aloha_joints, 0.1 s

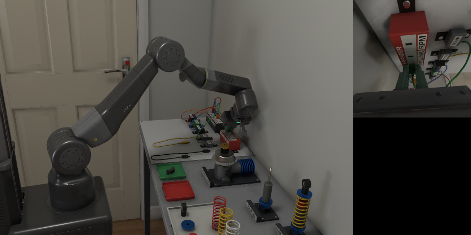R joints -8 56 51 43 67 -91, 724 193 894, 7 65 -75, -99 11 0, 13. Torso joints 401. Base. Camera 68 -1015 1503, 30 87 -39, 95 -32 2
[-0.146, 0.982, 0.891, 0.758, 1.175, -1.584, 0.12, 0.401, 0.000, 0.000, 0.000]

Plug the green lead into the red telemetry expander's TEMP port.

[-0.145, 0.984, 0.889, 0.760, 1.178, -1.584, 0.21, 0.401, 0.000, 0.000, 0.000]
